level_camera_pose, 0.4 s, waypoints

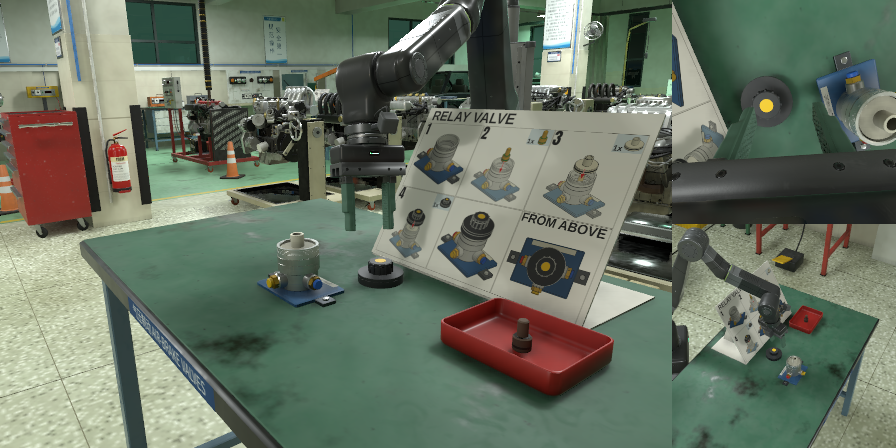R 48 210 796, 1 97 -23, -92 -8 -38, 56. Camera 1111, -1 26 97, 100 3 0
R512553449501597477408492462056

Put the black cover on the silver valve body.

R517561450501600500418501442056
